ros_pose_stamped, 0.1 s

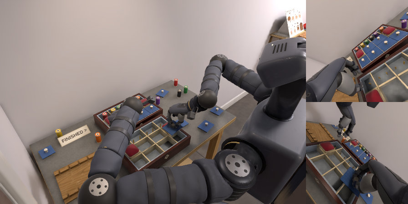R 396 32 138, 8 5 -100, 98 19 9, 3, tips 14 38 124, 23 57 125, 6 54 125, -10 43 56, -22 42 51. L 530 218 153, 0 1 -100, -99 11 0, 27, tips 15 -25 124, 24 -68 125, 7 -68 125, -10 -41 66, -21 -39 60. Base. Camera 11 584 776, 55 -58 -60, -73 -69 0
right_pose: {position: {x: 0.3959, y: 0.0325, z: 0.1379}, orientation: {x: 0.636, y: 0.770, z: 0.046, w: 0.014}}
right_gripper: {position: 0.0030}
right_thumb: {thumb_x: 0.0140, thumb_y: 0.0376, thumb_z: 0.1244}
right_index: {index_x: 0.0235, index_y: 0.0573, index_z: 0.1254}
right_middle: {middle_x: 0.0057, middle_y: 0.0541, middle_z: 0.1253}
right_ring: {ring_x: -0.0100, ring_y: 0.0429, ring_z: 0.0561}
right_little: {little_x: -0.0219, little_y: 0.0415, little_z: 0.0506}
left_pose: {position: {x: 0.5302, y: 0.2185, z: 0.1534}, orientation: {x: -0.669, y: 0.744, z: 0.002, w: 0.002}}
left_gripper: {position: 0.0273}
left_thumb: {thumb_x: 0.0151, thumb_y: -0.0254, thumb_z: 0.1244}
left_index: {index_x: 0.0239, index_y: -0.0676, index_z: 0.1255}
left_middle: {middle_x: 0.0066, middle_y: -0.0680, middle_z: 0.1249}
left_ring: {ring_x: -0.0102, ring_y: -0.0406, ring_z: 0.0656}
left_little: {little_x: -0.0213, little_y: -0.0391, little_z: 0.0597}
base: {forward: 0.0000, left: 0.0000, turn_left: 0.000}

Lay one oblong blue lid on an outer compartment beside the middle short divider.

right_pose: {position: {x: 0.3900, y: 0.0694, z: 0.1294}, orientation: {x: 0.653, y: 0.756, z: 0.054, w: 0.019}}
right_gripper: {position: 0.0000}
right_thumb: {thumb_x: 0.0147, thumb_y: 0.0482, thumb_z: 0.1212}
right_index: {index_x: 0.0217, index_y: 0.0492, index_z: 0.1226}
right_middle: {middle_x: 0.0058, middle_y: 0.0499, middle_z: 0.1230}
right_ring: {ring_x: -0.0102, ring_y: 0.0428, ring_z: 0.0559}
right_little: {little_x: -0.0215, little_y: 0.0415, little_z: 0.0506}
left_pose: {position: {x: 0.5308, y: 0.2187, z: 0.1526}, orientation: {x: -0.669, y: 0.744, z: 0.001, w: 0.003}}
left_gripper: {position: 0.0278}
left_thumb: {thumb_x: 0.0150, thumb_y: -0.0259, thumb_z: 0.1242}
left_index: {index_x: 0.0239, index_y: -0.0683, index_z: 0.1252}
left_middle: {middle_x: 0.0066, middle_y: -0.0678, middle_z: 0.1248}
left_ring: {ring_x: -0.0103, ring_y: -0.0406, ring_z: 0.0657}
left_little: {little_x: -0.0209, little_y: -0.0391, little_z: 0.0597}
